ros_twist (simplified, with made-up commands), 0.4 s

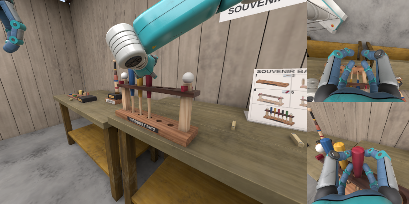R 635 -98 248, 91 -38 -19, -39 -60 -69, 38, tips 0 -26 123, 27 0 123, 0 25 123, -25 0 123. L 466 233 289, 3 -1 -100, -1 100 -1, 28, tips 0 20 123, 21 0 123, 0 -21 123, -21 0 123. Base. Head -12 15. Camera 169 -20 235, 94 -20 -26, -21 -98 0

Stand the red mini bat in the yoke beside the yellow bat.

right_twist: {linear: {x: 0.000, y: 0.000, z: -0.014}, angular: {x: 0.00, y: 0.00, z: 0.00}}
right_gripper: {position: 0.023}
right_thumb: {thumb_x: 0.000, thumb_y: 0.000, thumb_z: 0.000}
right_index: {index_x: 0.003, index_y: 0.000, index_z: -0.001}
right_middle: {middle_x: 0.000, middle_y: 0.000, middle_z: 0.000}
right_ring: {ring_x: 0.000, ring_y: 0.000, ring_z: 0.000}
left_twist: {linear: {x: 0.000, y: 0.000, z: 0.000}, angular: {x: 0.00, y: 0.00, z: 0.00}}
left_gripper: {position: 0.028}
left_thumb: {thumb_x: 0.000, thumb_y: 0.000, thumb_z: 0.000}
left_index: {index_x: 0.000, index_y: 0.000, index_z: 0.000}
left_middle: {middle_x: 0.000, middle_y: 0.000, middle_z: 0.000}
left_ring: {ring_x: 0.000, ring_y: 0.000, ring_z: 0.000}
cmd_vel: {linear: {x: 0.000, y: 0.000}, angular: {z: 0.000}}
head: {pan: 0.00, tilt: 0.00}
